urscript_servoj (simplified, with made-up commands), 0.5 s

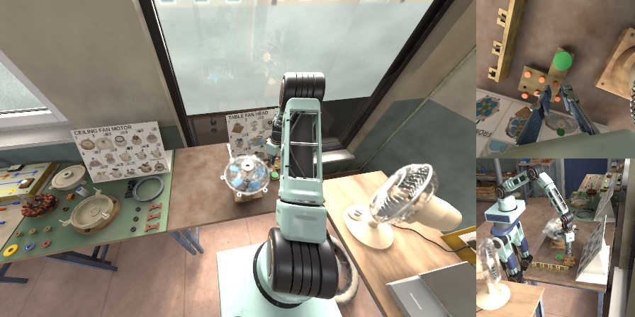R joints 16 56 -3 88 4 36 -59, 550 -177 59, -1 0 -100, -61 79 0, 25. Torso joints 455. Base. Camera -3 121 789, 65 -12 -75, -18 -98 0
servoj([0.2855, 0.9785, -0.0575, 1.5389, 0.0741, 0.6304, -1.0301])
rq_move(210)
set_torso([0.455])
set_base([0.000, 0.000, 0.0000])

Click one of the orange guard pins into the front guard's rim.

servoj([0.2855, 1.0071, -0.0547, 1.5311, 0.0741, 0.6082, -1.0283])
